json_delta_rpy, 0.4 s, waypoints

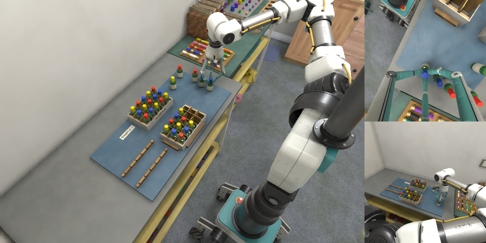R 514 -293 907, 0 0 -100, 100 9 0, 13, tips 0 -13 199, 11 7 199, -11 6 199. Base. Camera 106 448 1666, 38 -47 -80, -78 -62 0

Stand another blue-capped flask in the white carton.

{"arm": {"position": {"x": 0.1, "y": 0.8, "z": 13.1}, "rotation": {"roll": -0.3, "pitch": -0.1, "yaw": 0.0}, "grip": 0.00, "thumb": {"thumb_x": 0.0, "thumb_y": 12.6, "thumb_z": -4.6}, "index": {"index_x": -17.5, "index_y": -10.4, "index_z": -7.4}, "middle": {"middle_x": 18.4, "middle_y": -10.2, "middle_z": -8.3}}, "base": {"forward": 0.0, "left": -0.2, "turn_left": 0.0}}
